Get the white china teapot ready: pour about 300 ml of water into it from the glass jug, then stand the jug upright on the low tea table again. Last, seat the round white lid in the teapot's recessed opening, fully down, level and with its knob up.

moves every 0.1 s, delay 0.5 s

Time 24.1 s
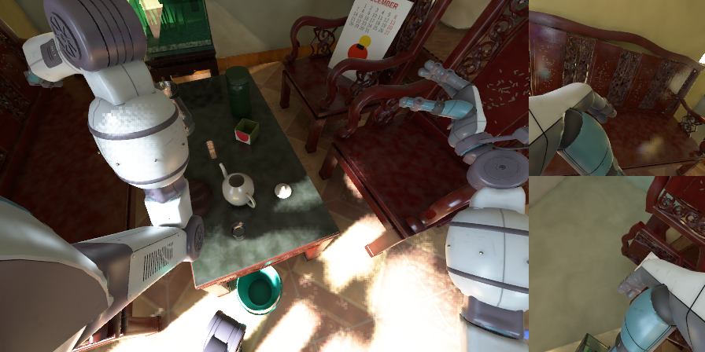C557 R595581370421493561561489578119t521486652i530630654m506630655e596631214 L405566364477566571595500530119t521513652i530370654m506370654e444637294

hold
Lt500502500i500497499m500499500
Lt500510496i500488494m500493496
Lt499519490i500478486m500483489
Lt501524485i500474480m500479486
Lt499522483m500479484
Lt501514488i500490490m500489490
Lt499507492i500495494m500491491
Lt497502497i500498497
Lt500500498i500501500m500499499
L500506504501501500500t501496502i500507506m500506505
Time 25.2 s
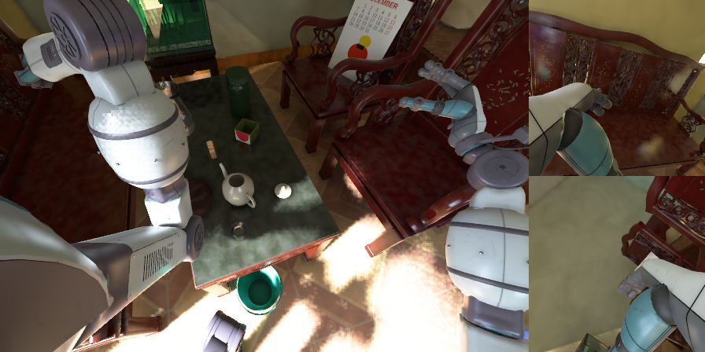C557 R595580370421493561561489578119t521486652i530630654m506630655e596631214 L405566364477566571595500531119t521535640i530348639m506352643e444637294

L499515510503502501500t502493506i500510509m500510509
L498526518505502501500t501490510i500512511m500511511
L498535524508504501500t500488510i500511510m500511510
L498542528509505502500t500488509i500511509m500511509
L498546530510505502500t500491506i500506504m500506504e486516446
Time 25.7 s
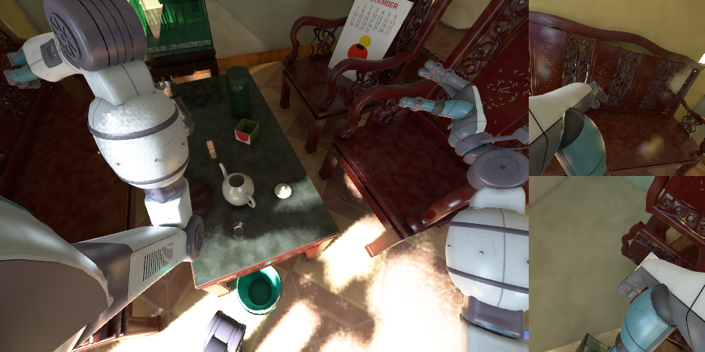C557 R595580370421493561561489578119t521486652i530630654m506630655e596631214 L405566364477566572595500530119t520544630i530341631m506341633e444637294

L498547531511505502500t500494503i500505503m500505503e460510450
L497547531511505502500t500497502m500502501e435503456
L497547532510505502500t500497501e430497464
L497547532510506502500t500501500i500504501m500502500e453496472
L497547532510506502500t500493501i500510503m500506501e477498476
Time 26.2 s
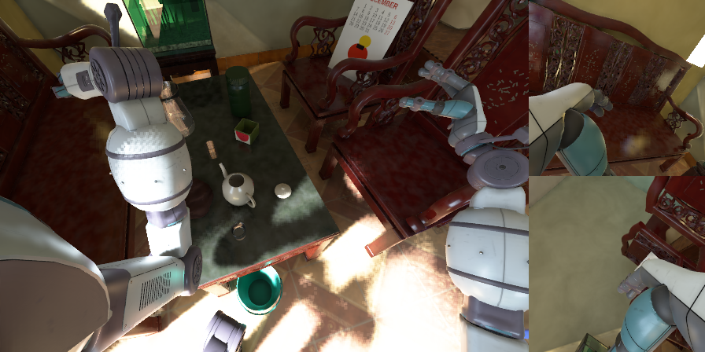C557 R595581370421493561561489578119t521486652i530630654m506630655e596631214 L404580375481559579597499525119t521531642i530356645m506356647e444645276

L498547531510506502500t500501499i500499500m501500500e489500482
L498546530510506502500t500496501i500499500m500500501
L497544529509505501500t500491503i500503501m500502500
L498536525508505501500t500501500i500498499m500498499
L499527519506504501500m500498499
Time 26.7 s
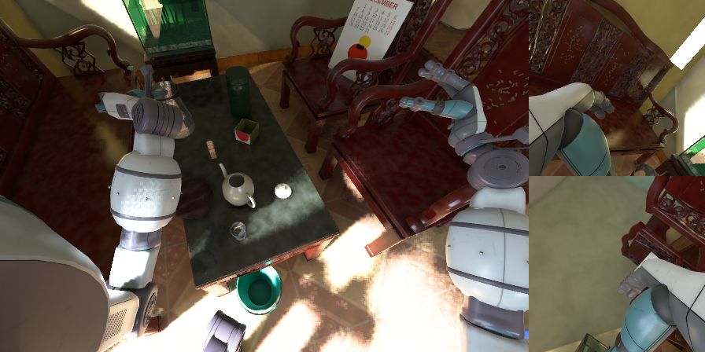C557 R595580370421493561561489578119t521486652i530630654m506630655e597631214 L403604392485543589599499517119t522523646i530362648m506361649e419646256

L499517511
hold
hold
hold
L500500500501500500500
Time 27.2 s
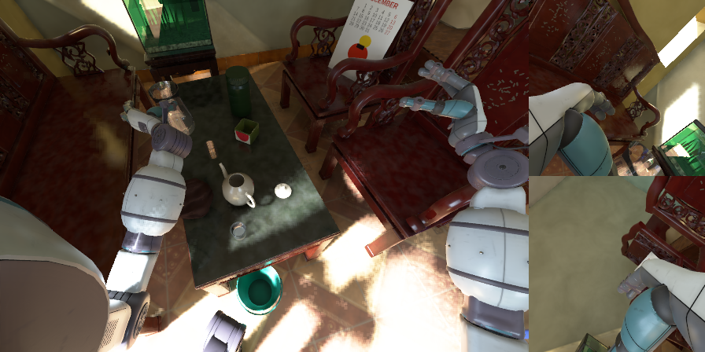C557 R595580370421493561562489578119t521486652i530630654m506630655e596631213 L402628409494526596600500507119t521518648i530365650m506363650e415646251

L500502502t500499501i500501501m500501501
L500505509t500497501i500502501m500501500
L500509518t500499501i500501501m500501501
L500515527
L500518532
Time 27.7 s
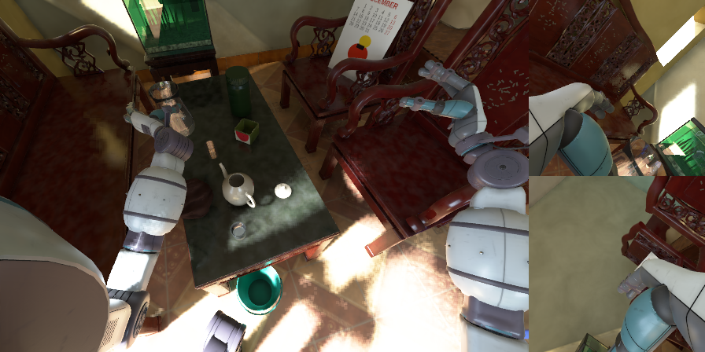C557 R595580370421493561561489578119t521486652i530630654m506630655e596631214 L401631411494525597600500506119t522522646i530362648m506361649e415646251

L500517534
L499515533
L498513530
L498511528
L499508526
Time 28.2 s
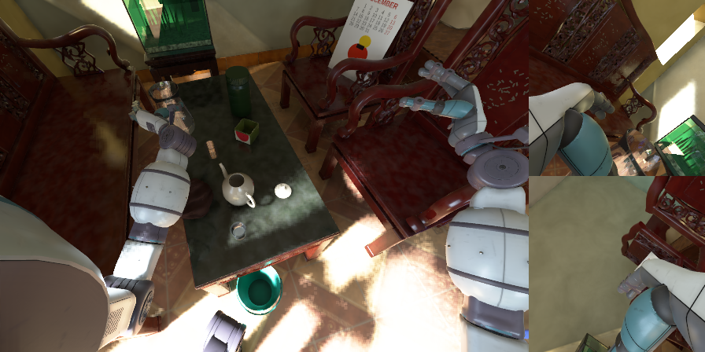C557 R595580370421493561562489578119t521486652i530630654m506630655e596631214 L401636420494524597600500506119t522521648i530362649m506362650e417645257

L499506524
L499506520
L499504517
L499502510
hold
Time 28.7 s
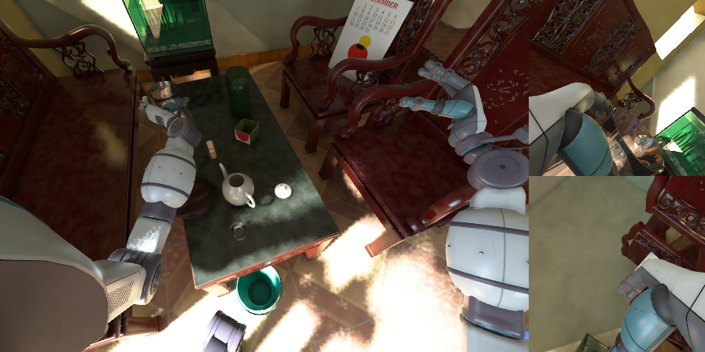C557 R595580370421493561562489578119t521486652i530630654m506630655e596631214 L401643436494524597600500506119t522521648i530362649m506362650e420643272

hold
hold
Lt500498501i500502500m500502501
Lt500495503i500502501m500505503
Lm500505503
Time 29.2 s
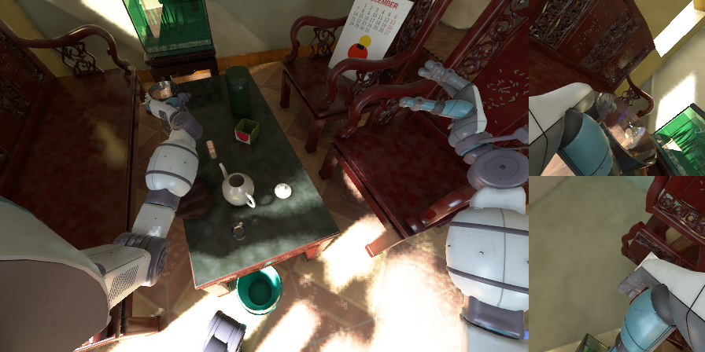C557 R595580370421493561562489578119t521486652i530630654m506630655e596631213 L400645445494524597600500506119t522521648i530362649m506362650e421640281

Li500499500m500505503
Lt500502499m500505502
L500500500m500505501
Lm500505501
Lm500505500
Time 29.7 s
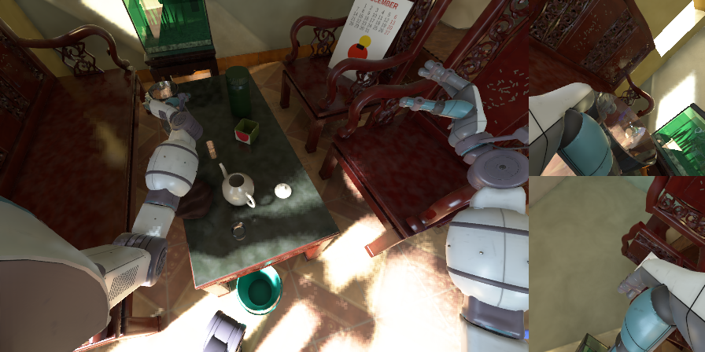C557 R595580370421493561561489578119t521486652i530630654m506630655e596631214 L401645445495524597600500506119t521520648i530364650m506364651e421640281

Lm500505500
Lm500504500
Lm500505500
Lm500505500
Lm500505500
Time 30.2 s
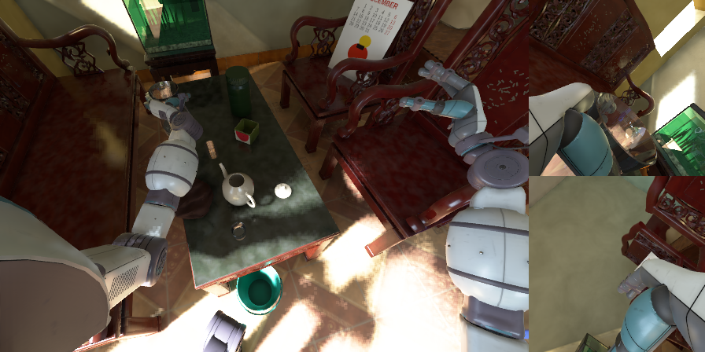C557 R595580370421493561561489578119t521486652i530630654m506630655e596631214 L401645445495524597600500506119t521520649i530363649m506372655e421640281

Lm500505500
Lm500505500
Lm500505500
Lm500505500
Lm500505500
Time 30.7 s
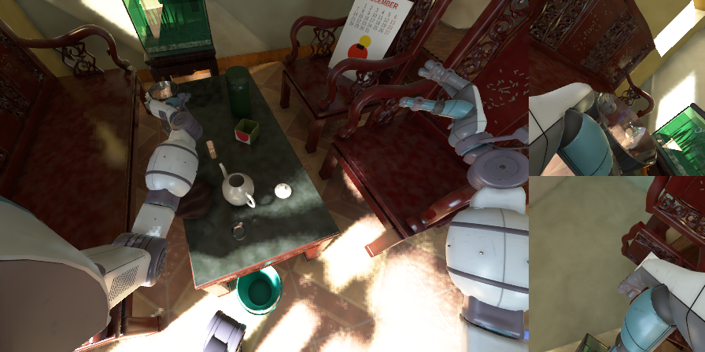C557 R595580370421493561561489578119t521486652i530630654m506630655e596631214 L401645445495524597600500506119t521521649i530363649m506380654e421640281

Lt500497501i500502501m499500500
Lt500483505i500511504m500504500
Lt500470506i500519505m500509499
Lt501462505i499524506m500513499
Lt501472502m500514498
L502500501t501465501i500526504m500527496
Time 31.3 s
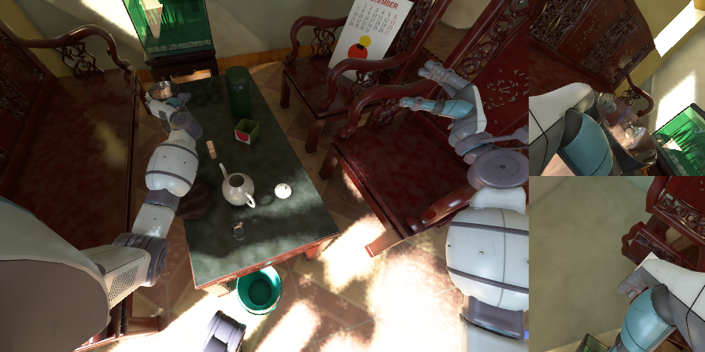C557 R595580370421493561561489578119t521486652i530630654m506630655e596631214 L401645445495524597600500506119t521521648i530363649m506387655e421640281

L503500501t501467501m500527496
hold
L502499500t501465501i500518502
L501492500
L501483500
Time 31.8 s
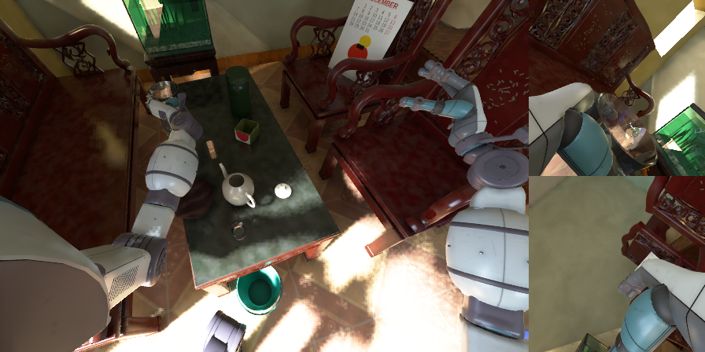C557 R595580370421493561561489578119t521486652i530630654m506630655e596631214 L400645445494524597600500506097t522500653i529377654m506389655e421640281

L500470499i501515502
L502460496499501501500
L510461482499503505500t506465502
L518471468499506509500e482505471
L524484459499508511500e479507459
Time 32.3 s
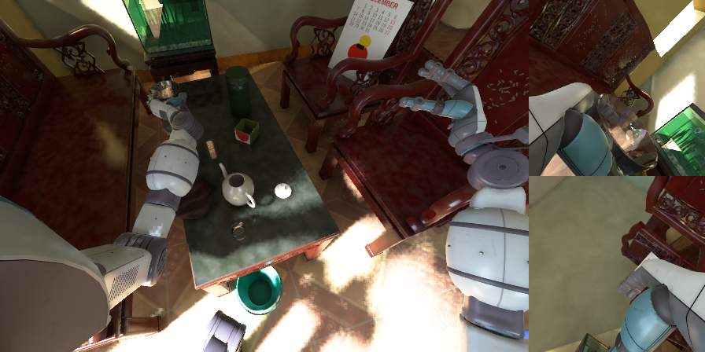C557 R595580370421493561561489578119t521486652i530630654m506630655e596631213 L401645445495523597600500506093t520501653i529385655m506392655e422640281

L525491456499508512500e479506456
L527497454499509513500
L527498454500509513500
L527499454499509513500t506464502i501514502m501523496
L527499454499509513500
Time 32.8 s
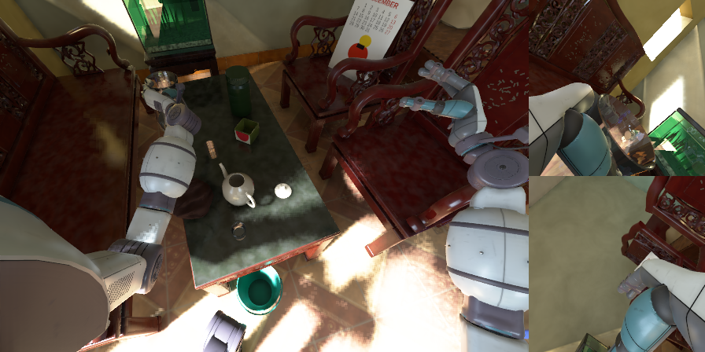C557 R595581370421493561561489578119t521486652i530630654m506630655e596631213 L405630438497524597600506501092t518502653i529385655m505393655e418642275

L527499455500509514500
L527500455500509514500
L527500454499510514500t502463501m501522496
L527499454499510514500
L526499454499509514500
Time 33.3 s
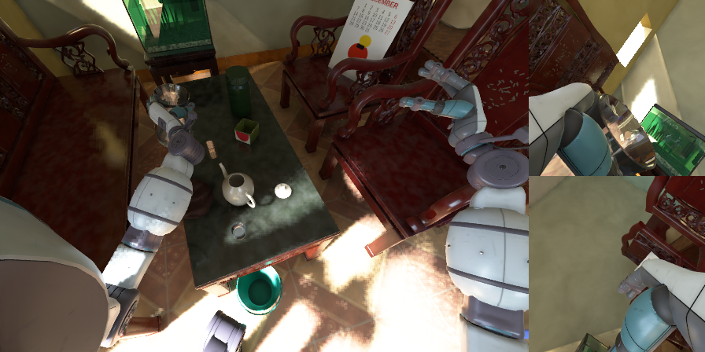C557 R595580370421493561561489578119t521486652i530630654m506630655e596631213 L418629416506525597596526488093t520502653i529385655m505393655e408644251

L527499454499509514500
L527500455500509515500
L526501458500509516500
L524505464501507518500t500464501
L521508472502505519500e484488489
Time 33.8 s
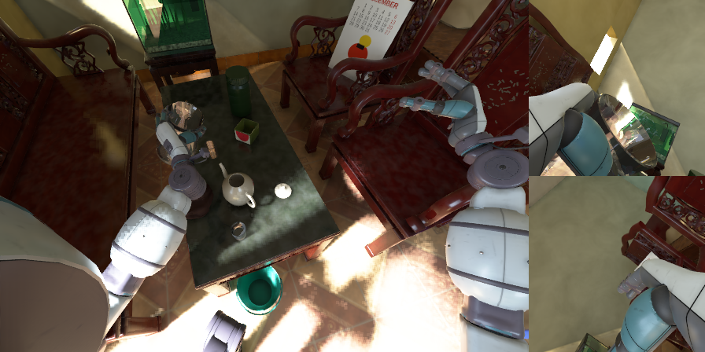C557 R595580370421493561561489578119t521486652i530630654m506630655e596631213 L434630390516529594583548471093t522502653i528385655m505394655e397640229

L518510480502504520500t498463501i502513502m500521496
L515511487503503520500
L512512491503502520500
L510511494503501518500
L507509497503501515500
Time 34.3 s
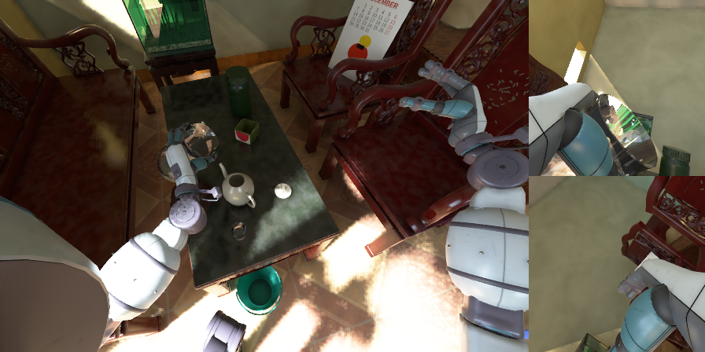C557 R595580370421493561561489578119t521486652i530630654m506630655e596631213 L447631369521534592566564461092t523502653i528385655m506394655e389632213

L505506498502501511500t497463501
L502502499501501508500
L500498499500500506500
Lt495463501
L500498499500500505500
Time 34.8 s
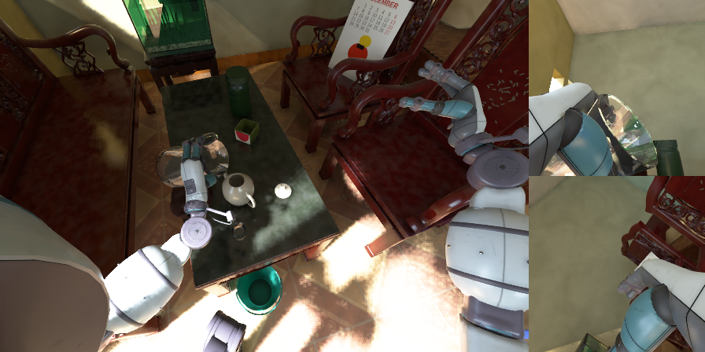C557 R595581370421493561561489578119t521486652i530630654m506630655e596631213 L455637361515535593541583462092t523503653i528385655m505394656e385630213

L500498499
L500497499500500505500
L500497499
hold
hold
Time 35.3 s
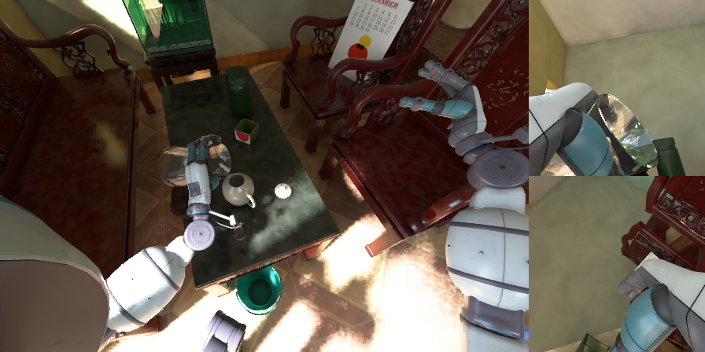C557 R595581370421493561561489578119t521486652i530630654m506630655e596631213 L457640360511534593532588464093t523503653i528385655m505394656e385630214

Lt495463501i503512502m501520497e509503492
Le519506483
Le524507480
Le524506481
Le521504484
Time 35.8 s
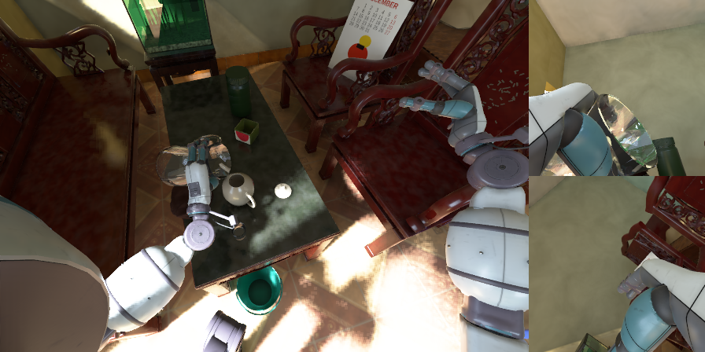C557 R595581370421493561561489578119t521486652i530630654m506630655e596631213 L457640360511534593531588464093t522503653i528385655m505394656e385630214

L499498499500500504500
hold
hold
hold
L501497498500500505500
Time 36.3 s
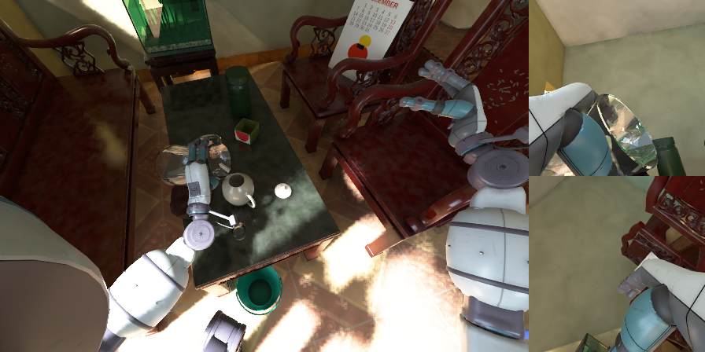C557 R595580370421493561561489578119t521486652i530630654m506630655e596631213 L457640360511534593531588464093t521503653i529385655m506394656e394633207

L502498498501500506500
L503500497501500508500e490497506
L504502497501500510500
L504503496502500511500
L504503496502500511500
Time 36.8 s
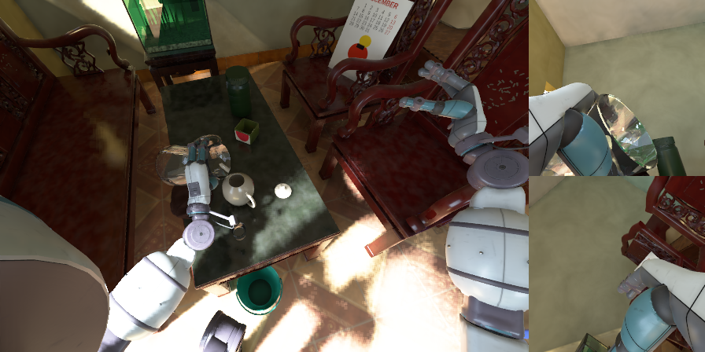C557 R595581370421493561561489578119t521486652i530630654m506630655e596631213 L457640360511534593530588464093t521503653i529385655m506394656e397634205

L504502497501501510500
hold
L501498498500500505500
hold
hold
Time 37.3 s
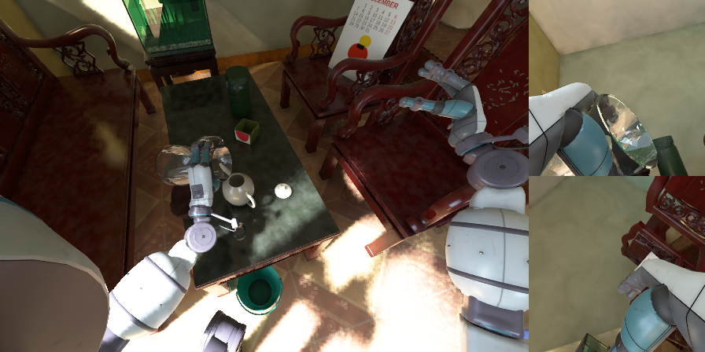C557 R595581370421493561561489578119t521486652i530630654m506630655e596631213 L458642359508533594523591466093t521503653i529385655m506394656e394633207

hold
hold
L500497499501500506500
L501497499501500507500
L501498499501500507500
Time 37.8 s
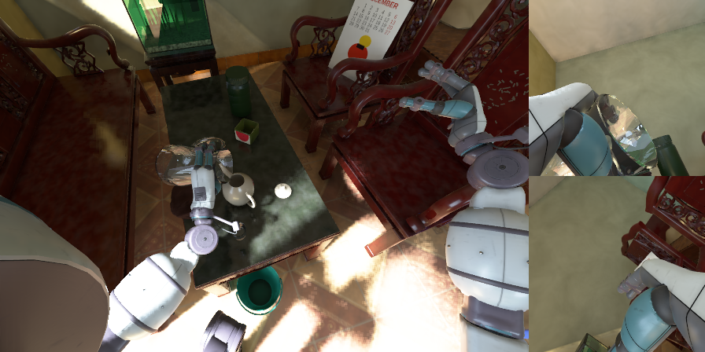C557 R595581370421493561561489578119t521486652i530630654m506630655e596631213 L459643359506533594517593467093t521503653i529385655m506394656e394633207

L501498499501500506500
L501497499500500506500
L501497499500500506500
hold
L501498499501500506500
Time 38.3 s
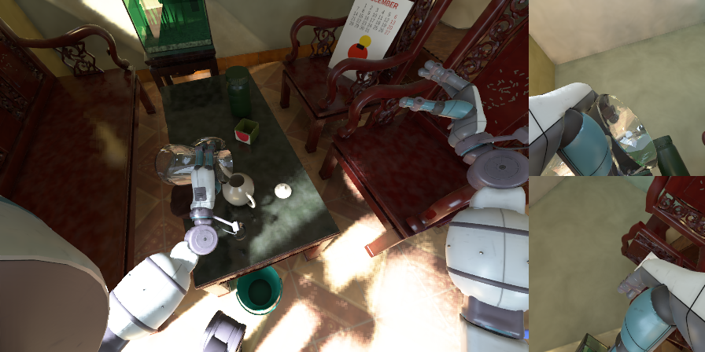C557 R595581370421493561561489578119t521486652i530630654m506630655e596631213 L459643359505532595515593467093t521503653i529385655m506394656e393633207

L501498499501500506500
L501497499501500506500
hold
L500498499500500505500
L500498499
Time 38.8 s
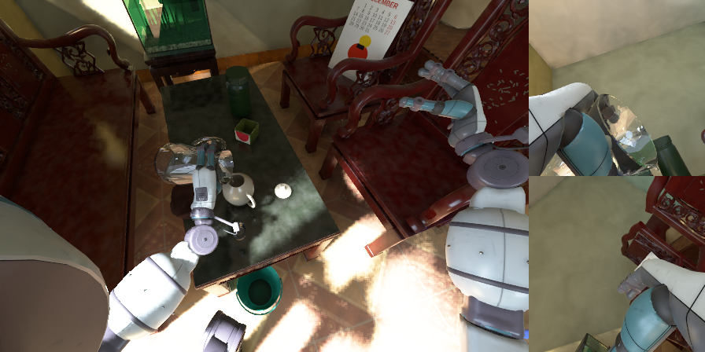C557 R595581370421493561561489578119t521486652i530630654m506630655e596631213 L460643359504532595511594468093t521503653i529385655m506394656e393633207

Lt502460500i500522501m500522495
hold
L500498499500500505500
hold
L501497499
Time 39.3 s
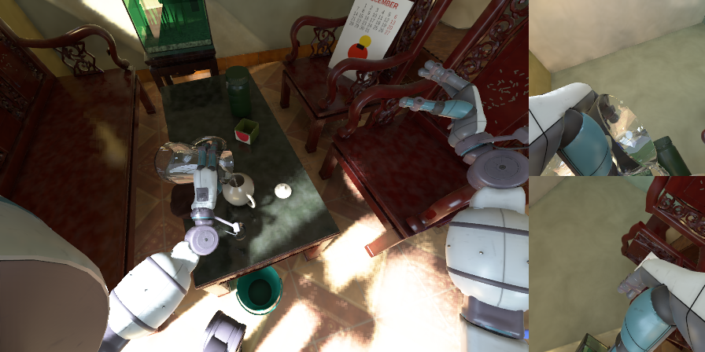C557 R595581370421493561561489578119t521486652i530630654m506630655e596631213 L460643359503531595508595469093t521503653i529385655m506394656e393633208

hold
hold
L500498499501500505500
hold
hold
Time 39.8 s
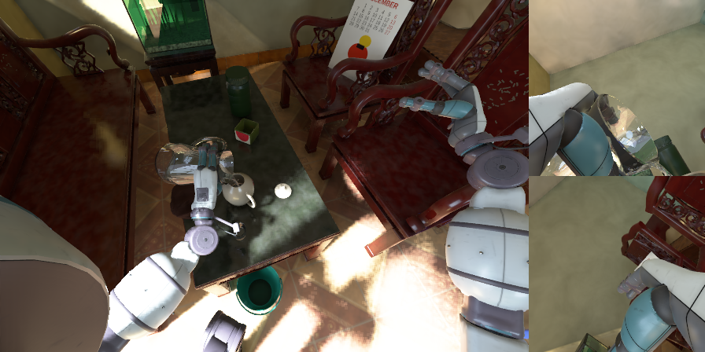C557 R595581370421493561561489578119t521486652i530630654m506630655e596631213 L460643359502531595507595469089t526502652i527390655m506395656e393633208

L500498499500500504500
Lt498458499i502519500m500523495
hold
L501497499500500505500
hold
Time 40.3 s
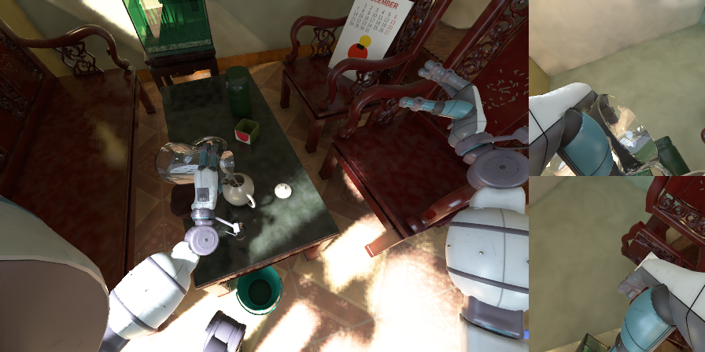C557 R595581370421493561561489578119t521486652i530630654m506630655e596631213 L460643359502530595506595470089t526502652i527390655m506395656e393633208

hold
Lt497457498i502518500m500525495
hold
L500498499500500504500
L500498499500500505500
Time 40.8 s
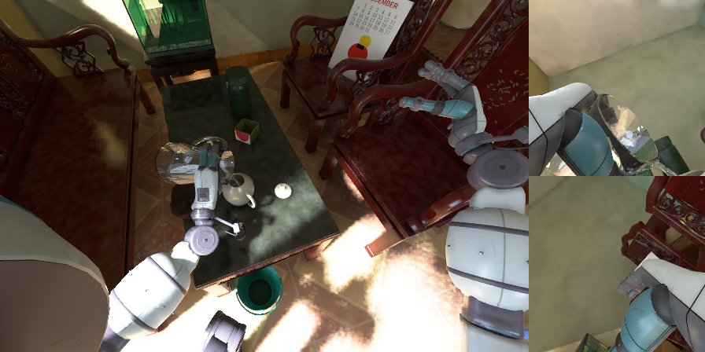C557 R595581370421493561561489578119t521486652i530630654m506630655e596631213 L460643359502530595505595469086t527500652i528393654m506395656e393633208

hold
hold
L501498499501500504500
hold
hold
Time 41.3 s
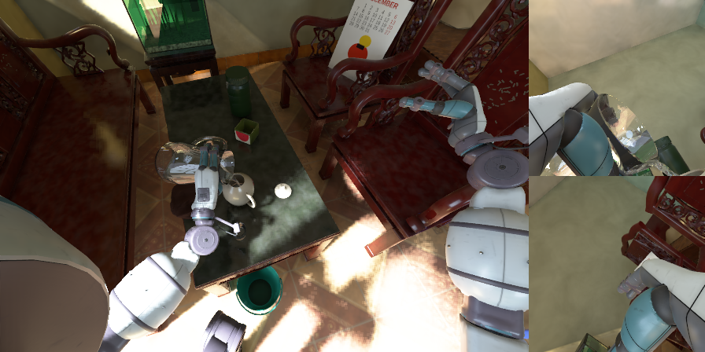C557 R595581370421493561561489578119t521486652i530630654m506630655e596631213 L460643359501531595504595469084t527499652i528394654m506395656e393633208

L500497499500500505500
hold
L500497499
hold
L501497499500500504500
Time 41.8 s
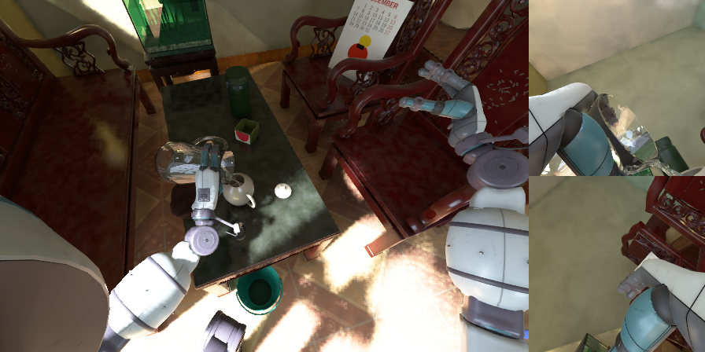C557 R595581370421493561561489578119t521486652i530630654m506630655e596631213 L461643359501530595503595470084t527499652i528394654m506395656e393633208

hold
hold
L500498499501500504500
L500498499501500505500
hold
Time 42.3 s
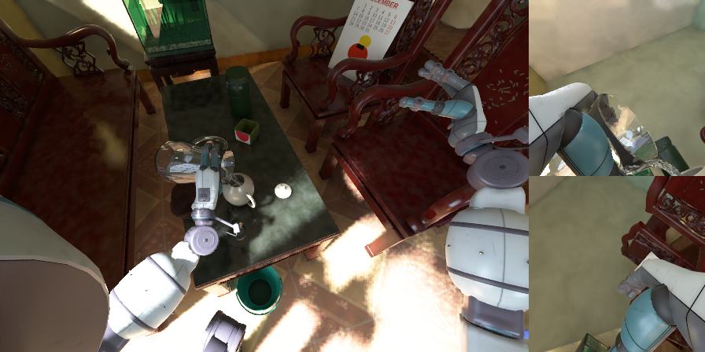C557 R595581370421493561561489578119t521486652i530630654m506630655e596631213 L461642359501530595501595470084t527499652i528394654m506395656e393633208

hold
L500497499500501504500t497458497m500526494
hold
L500497500500500504500
L501498499
